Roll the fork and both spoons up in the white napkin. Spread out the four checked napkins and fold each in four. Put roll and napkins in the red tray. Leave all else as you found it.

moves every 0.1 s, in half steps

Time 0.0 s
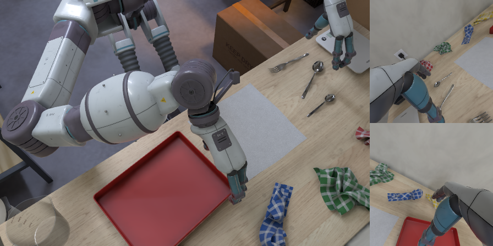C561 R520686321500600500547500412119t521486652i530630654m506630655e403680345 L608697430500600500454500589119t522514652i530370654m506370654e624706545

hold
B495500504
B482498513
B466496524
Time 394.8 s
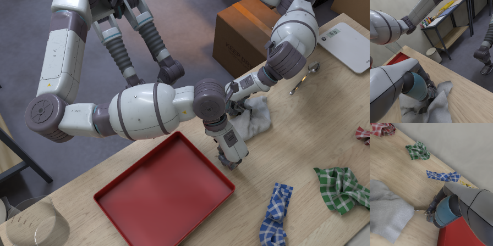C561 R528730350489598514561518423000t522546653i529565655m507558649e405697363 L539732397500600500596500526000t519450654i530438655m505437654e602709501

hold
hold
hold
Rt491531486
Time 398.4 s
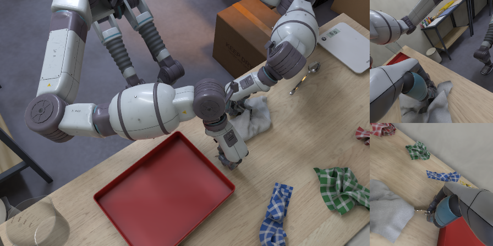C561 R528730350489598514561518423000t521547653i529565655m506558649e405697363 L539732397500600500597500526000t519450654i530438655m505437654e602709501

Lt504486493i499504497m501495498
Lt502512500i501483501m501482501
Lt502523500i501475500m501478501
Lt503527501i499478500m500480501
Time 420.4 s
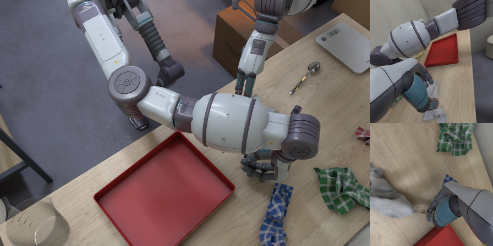C561 R544727340430568524557573462000t523548653i528565654m506558649e462681374 L542699397500600500527500596044t521475653i529410654m506410655e609686510

Rt502529488i501485494
hold
hold
hold
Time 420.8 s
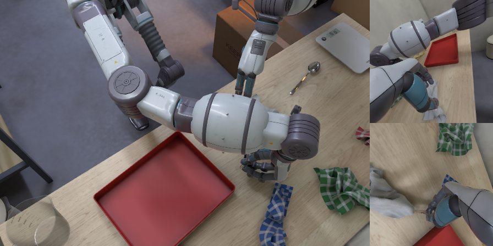C561 R544727340430568524557572462000t524547653i531566655m506558649e462681374 L542699397500600500527500596044t521475653i529410654m506410655e609686510

hold
Rt500529487i498484493m501487491
hold
hold
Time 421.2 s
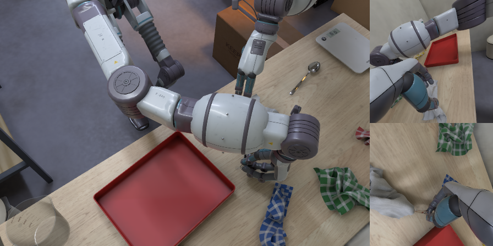C561 R544727340430568524557572461000t524548653i529566655m506558649e462681374 L542699397500600500527500596044t521475653i529410654m506410655e609686510

hold
hold
hold
Rt499529488
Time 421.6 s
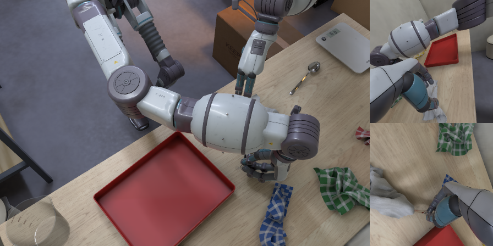C561 R544727340430568524557572462000t524548653i529566655m506558649e462681374 L542699397500600500527500596044t521475653i529410654m506410655e609686510

hold
hold
hold
hold
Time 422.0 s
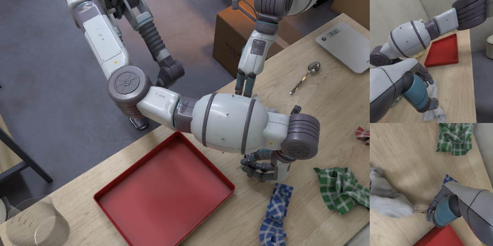C561 R544727340430568524557572462000t524548653i529566655m506558649e462681374 L542699397500600500527500596044t521475653i529410654m506410655e609686510

Rt498529487
hold
hold
hold
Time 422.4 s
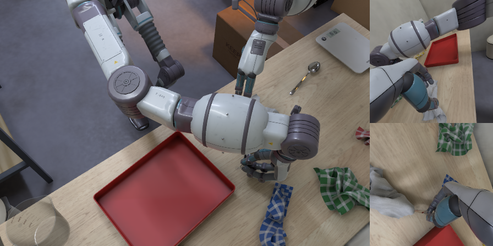C561 R544727340430568524557572462000t523548653i529566655m506558649e462681374 L542699397500600500527500596044t521475653i529410654m506410655e609686510

hold
hold
Rt497529487
hold
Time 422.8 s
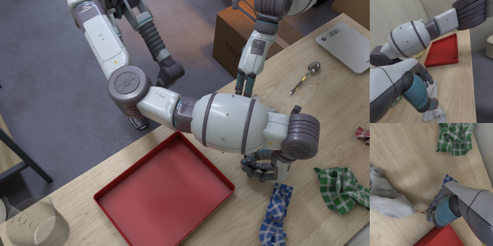C561 R544727340430568524557572462000t523548653i529566655m506558649e462681374 L542699397500600500527500596044t521475653i529410654m506410655e609686510

hold
hold
hold
hold
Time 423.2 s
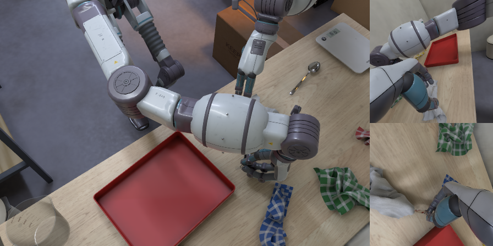C561 R544727340430568524557572462000t523548653i528566655m506558649e462681374 L542699397500600500527500596044t521475653i529410654m506410655e609686510

Rt496529487
hold
hold
hold
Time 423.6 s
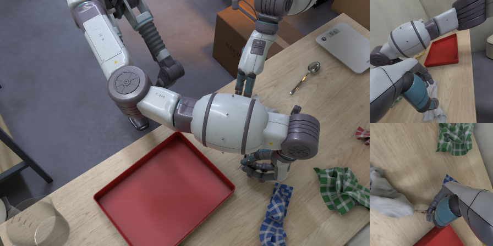C561 R544727340430568524557572462000t523548653i528566655m506558649e462681374 L542699397500600500527500596044t521475653i529410654m506410655e609686510

hold
hold
Rt495529487
hold
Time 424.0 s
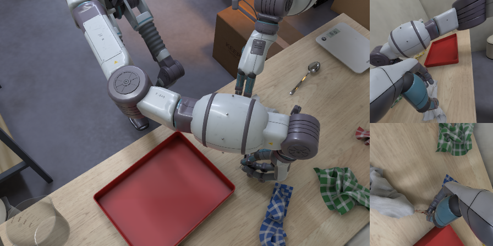C561 R544727340430568524557572462000t523548653i528566655m506558649e462681374 L542699397500600500527500596044t521475653i529410654m506410655e609686510

hold
hold
hold
hold
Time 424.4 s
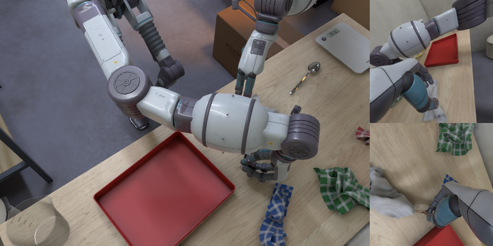C561 R544727340430568524557572462000t523548653i528566655m506558649e462681374 L542699397500600500527500596044t521475653i529410654m506410655e609686510

Rt494529487
hold
hold
hold
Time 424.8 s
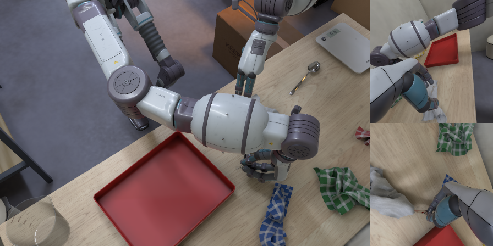C561 R544727340430568524557572462000t523548653i528566655m506558649e462681374 L542699397500600500527500596044t521475653i529410654m506410655e609686510

hold
hold
Rt493528487
hold
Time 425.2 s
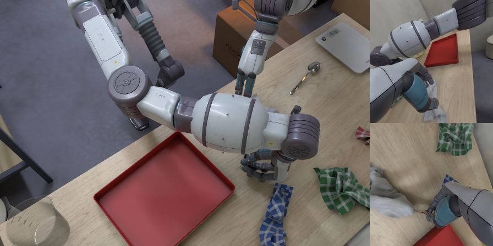C561 R544727340430568524557572462000t523548653i528566655m506558649e462681374 L542699397500600500527500596044t521475653i529410654m506410655e609686510

hold
hold
hold
hold
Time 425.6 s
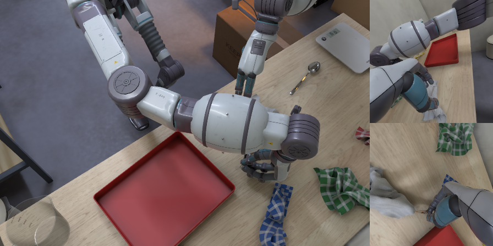C561 R544727340430568524557572461000t522547653i528566655m506558649e462681374 L542699397500600500527500596044t521475653i529410654m506410655e609686510

hold
hold
Rt492529487
hold
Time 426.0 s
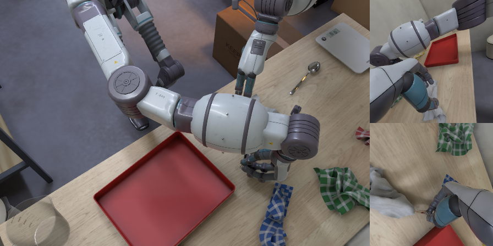C561 R544727340430568524557572461000t522547653i528566655m506558649e462681374 L542699397500600500527500596044t521475653i529410654m506410655e609686510

hold
hold
hold
hold
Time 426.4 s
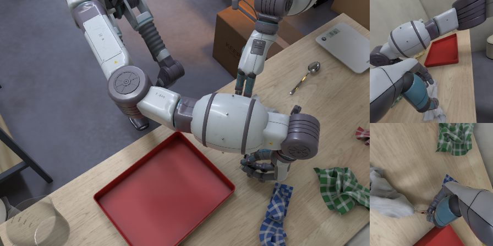C561 R544727340430568524557572461000t522547653i528566655m506558649e462681374 L542699397500600500527500596044t521475653i529410654m506410655e609686510

hold
hold
Rt491528487
hold
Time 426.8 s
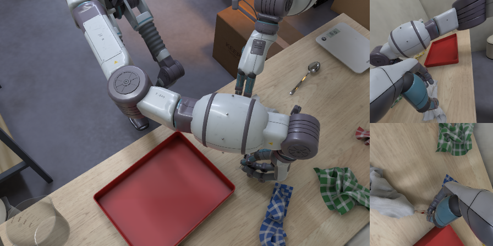C561 R544727340430568524557572461000t522547653i528566655m506558649e462681374 L542699397500600500527500596044t521475653i529410654m506410655e609686510

hold
hold
hold
hold
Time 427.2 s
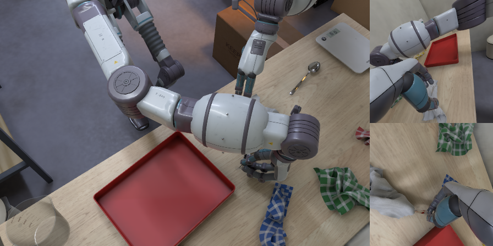C561 R544727340430568524557572461000t522547653i528566655m506558649e462681374 L542699397500600500527500596044t521475653i529410654m506410655e609686510

hold
hold
hold
hold
